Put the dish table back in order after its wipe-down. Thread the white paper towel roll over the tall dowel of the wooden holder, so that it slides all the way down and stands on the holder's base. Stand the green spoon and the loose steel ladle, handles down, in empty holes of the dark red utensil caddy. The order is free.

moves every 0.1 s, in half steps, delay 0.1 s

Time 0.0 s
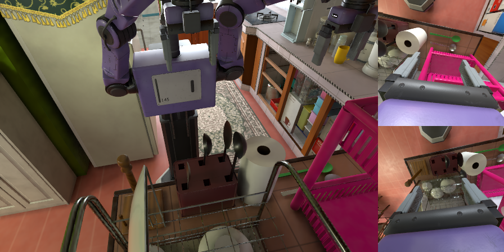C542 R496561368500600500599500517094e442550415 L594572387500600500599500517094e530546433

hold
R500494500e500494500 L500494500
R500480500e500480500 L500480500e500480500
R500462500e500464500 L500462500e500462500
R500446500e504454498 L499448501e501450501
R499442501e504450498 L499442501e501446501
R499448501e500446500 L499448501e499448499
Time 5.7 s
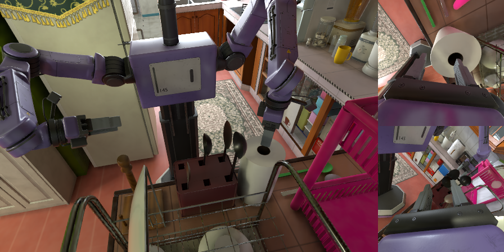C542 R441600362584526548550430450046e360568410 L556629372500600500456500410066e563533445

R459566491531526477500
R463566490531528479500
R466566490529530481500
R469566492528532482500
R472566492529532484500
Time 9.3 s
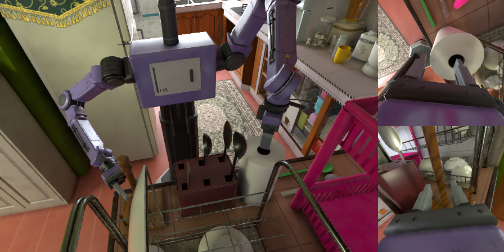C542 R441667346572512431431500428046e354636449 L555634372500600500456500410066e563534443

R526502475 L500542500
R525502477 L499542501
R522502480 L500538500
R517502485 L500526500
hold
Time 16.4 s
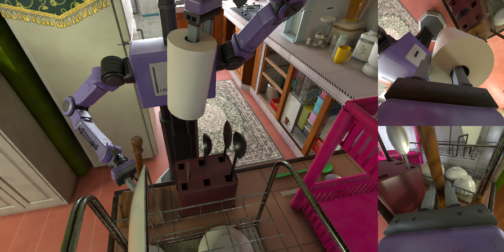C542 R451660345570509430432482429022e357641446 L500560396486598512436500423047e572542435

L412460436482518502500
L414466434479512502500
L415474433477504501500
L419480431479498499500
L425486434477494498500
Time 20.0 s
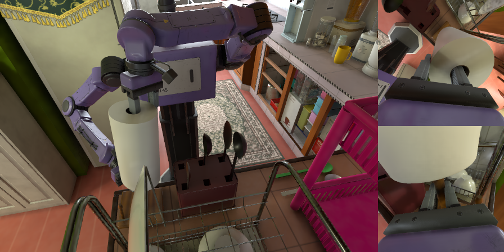C542 R451660345570510430432482429022e357641446 L462596363489598486432483428047e542552409

L497534497
L497516500
hold
hold
hold
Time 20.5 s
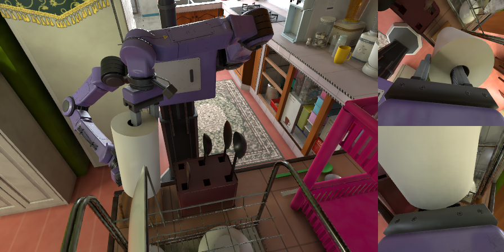C542 R451660345570510430432482429022e357641446 L461604362489598487432483429047e542554408

hold
hold
L501496501
hold
hold
L501498501500500500519
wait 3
L500498503
hold
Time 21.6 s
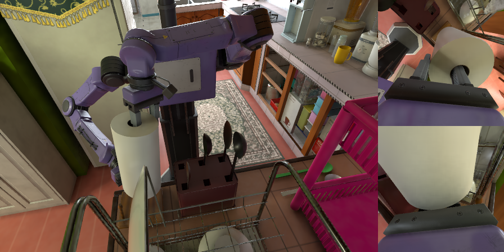C542 R451660345570510430432482429022e357641446 L461604362489599487432483428066e542554408

L502490504
L503470506
L506448508
L509428511
R499500499503500497500 L509420514e496478518
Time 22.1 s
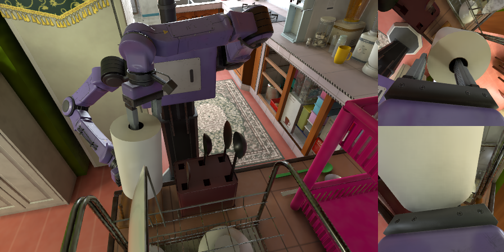C542 R451661345570510430432482429022e357641446 L462598362489598487432483428066e542552410

R494506492508500494500 L509418514
R490512482514500488500 L509430511
R487514476515500487500 L507444510
R485516478515500487500 L506462506
R488514480515500490500
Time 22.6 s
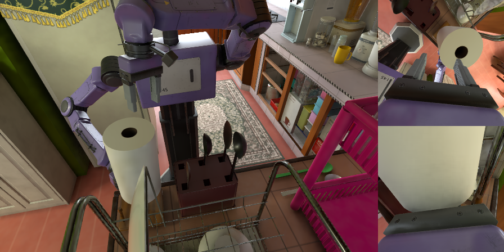C542 R449662342571510430431491428022e357640443 L463584365489598487432483428066e541548413

R491510486513500493500
R494502492507500496500
R497500497
hold
hold
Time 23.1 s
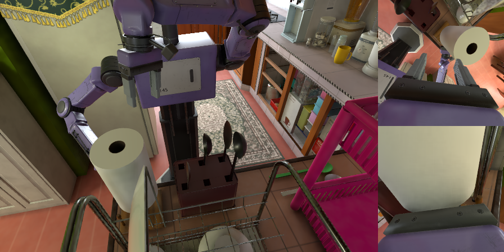C542 R447665339572512431431500428022e356638440 L464581365489599487432483428066e540547414

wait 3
R500496503
hold
hold
R501496501
hold
hold
R501502501 L524506504496502502496
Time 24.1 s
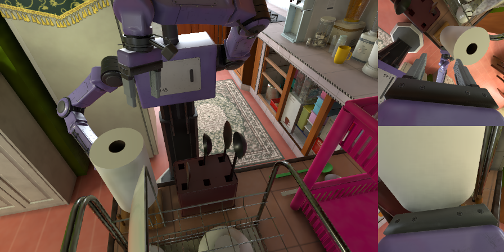C542 R447665339572512431431500428022e356638440 L464581365489599487432483428066e540547414

R500508500 L551516504490504504500
R503512500 L585526504485506507496e615514510
R504512501 L609532504482508510500e639528516
R504508501 L625536505480510512496e651542525
R501506501500500500512 L629538507479510510500e652552537
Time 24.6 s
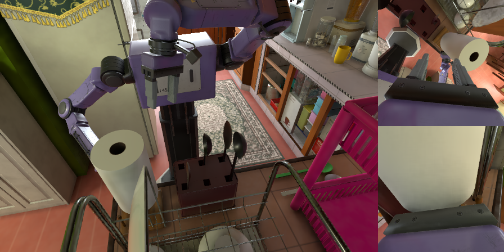C542 R448667339572512431431500428022e357640440 L481587365483596477430472434054e563551417

L629540507479510510496e647562549
R497504503501500501500 L626540507479510510500e637572559
R492516509504496504500 L627540505478510512496e629582570
R485530516507492510500 L629540504479510510500e619590581
R475542523510490512500 L630542505479508510496e606596592
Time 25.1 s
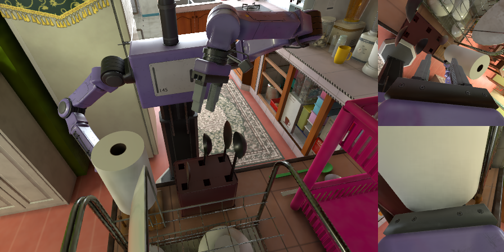C542 R447669340572513432432500427034e356639440 L505595366473589464429457444046e588563426

R468546528510490512500 L629542507480506512500
R463546531507490510500 L627544505483502512496
R461544529506492506500 L626546504488500513500
R468544525504496504500 L626550504492496514496
R475544518503498503500 L625554503496492516500
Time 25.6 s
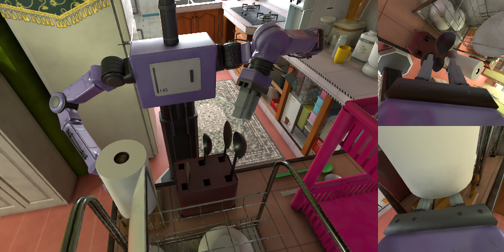C542 R439679346576523439437500422034e351631440 L536605367463580453433442453034e609586453

R485544510 L623560504500488517496
R490540507501498501500 L622564503503484517500
R486530512 L620566501508480518496
R478516518 L619570500512476520500
R471508525 L617572501516472521500
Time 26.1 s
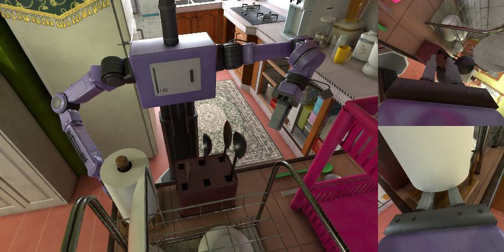C542 R436687349576524440438500422034e352632442 L562619368458576451448435444026e610598472

R467500526 L617574501518470522500
R465498528 L616576503520470522500
R461494532 L616576500520470522500
R451490539 L616576500520470522500
R438484551 L616576500520468522500
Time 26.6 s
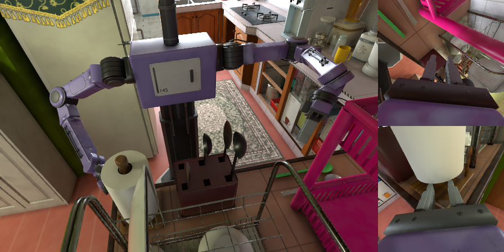C542 R429687354576524440438500422034e350628446 L584633368456576452470437428026e609601478

R422480564e489444570 L616576500520468522500
R411476573 L615578501519468521500
R410474574 L609582502519470518500
R415476569 L602590503517470517500
R432480554 L589602505516470510500
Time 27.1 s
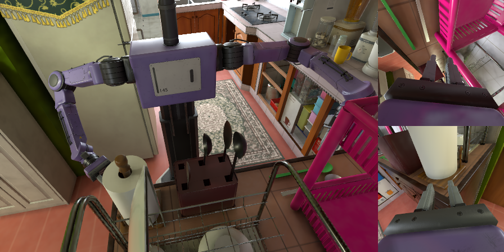C542 R410682370576525440438500422034e348614463 L611652369454575453500447415026e610601474

R449486539 L575612508513472504500
R471492522 L553614509508478497500
R486496512 L534608510507482493500
L516590510504488490500
L507568510503490491500
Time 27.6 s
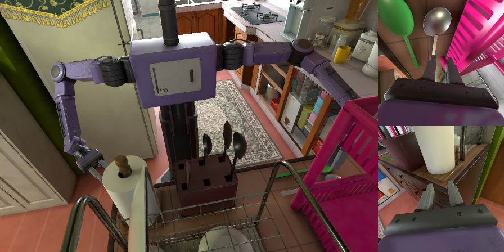C542 R403680375576524440438500422034e349610469 L622675371462579452514453413026e610601468

L500540506
L499518504501498496500
hold
L500500500
hold
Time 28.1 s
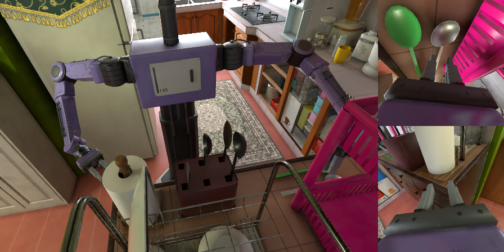C542 R403680375576524440438500422034e349610469 L622680371466580451514453413026e610602468

hold
hold
hold
R499502499 L499500499
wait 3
L496516490
L488532480
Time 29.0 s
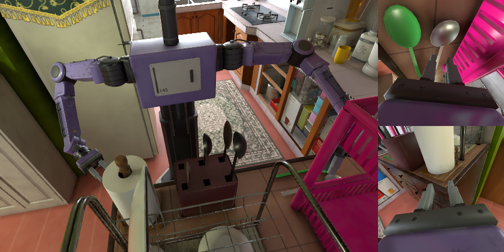C542 R403680375576524440438500422034e349610469 L622680371466580451514453413026e610602468

L485540478
L485538478
L488532480
L488528486
L488524486
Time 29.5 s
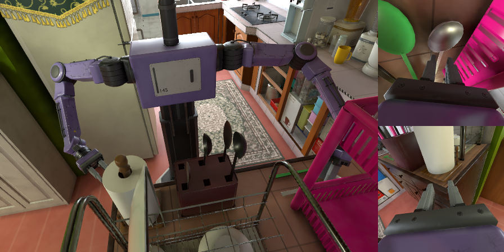C542 R403680375576524440438500422034e349610469 L619688367465580451514453413026e610602461

L490522488
L493516490
hold
hold
hold
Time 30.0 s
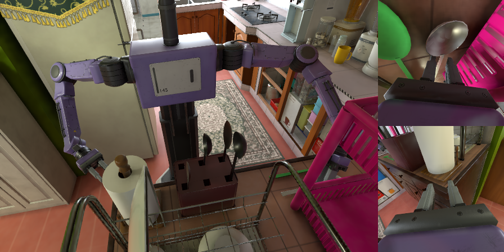C542 R403680375576524440438500422034e349610469 L618692365465580451514453413026e610603457

L500498500500500500493
hold
L500500500500500500493
hold
L500500500500500500496
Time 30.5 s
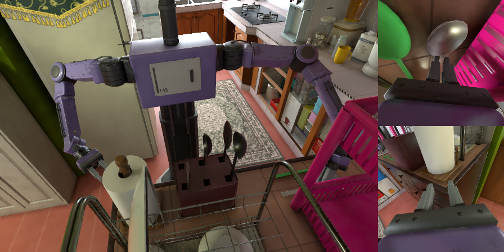C542 R403680375576524440438500422034e349610469 L618692365466580451514453413011e610603457

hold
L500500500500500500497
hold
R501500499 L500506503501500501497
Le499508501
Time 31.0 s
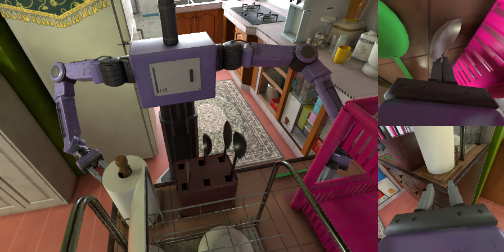C542 R403680375576524440438500422034e349610469 L618690364466580450514452413003e610603458

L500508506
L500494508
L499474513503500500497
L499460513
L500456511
